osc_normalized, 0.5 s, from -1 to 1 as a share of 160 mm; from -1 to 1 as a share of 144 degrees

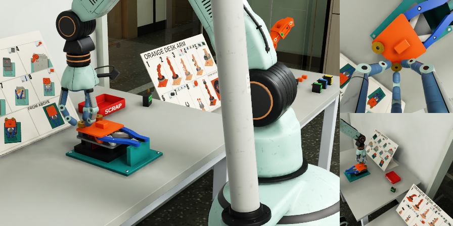R 445 46 944, 0 -1 -100, -35 94 -1, 26, tips 0 -21 145, 19 10 146, -18 11 146. Base. Camera -450 970 1443, 52 -78 -35, -83 -56 1

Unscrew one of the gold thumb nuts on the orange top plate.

[0.001, -0.001, 0.000, -0.001, -0.006, -0.443, 0.57, 0.000, -0.014, 0.003, 0.005, 0.011, -0.001, -0.007, 0.004, 0.000, 0.000, 0.000, 0.000]
